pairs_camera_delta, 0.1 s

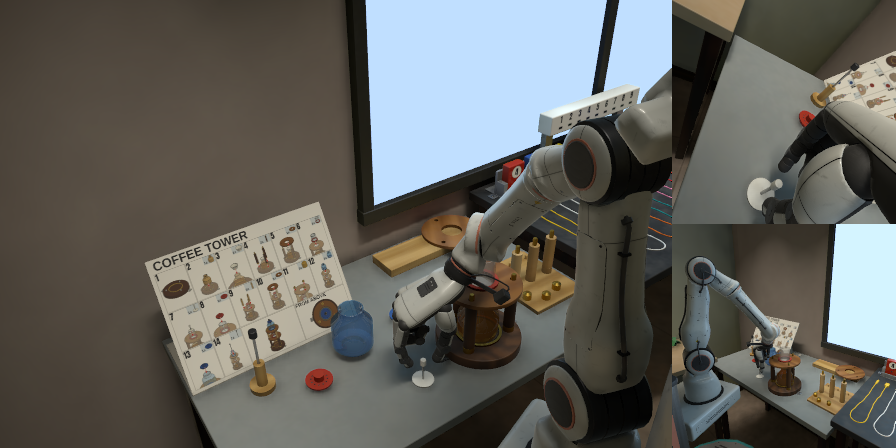R 179 275 1201, 8 86 51, -98 15 -10, 21, tips 21 36 177, 21 97 178, 9 61 105, -14 57 94, -30 56 85. Base. Camera 935, -7 -85 -52

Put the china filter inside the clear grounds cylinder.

position x=+0 y=+0 z=+0 rotation rx=+0.1 ry=+0.0 rz=+0.1 grip=-3 thumb thumb_x=+0 thumb_y=+3 thumb_z=+0 index index_x=+0 index_y=-3 index_z=+0 middle middle_x=+0 middle_y=+0 middle_z=-1 ring ring_x=+0 ring_y=+0 ring_z=+0 little little_x=+0 little_y=+0 little_z=-1
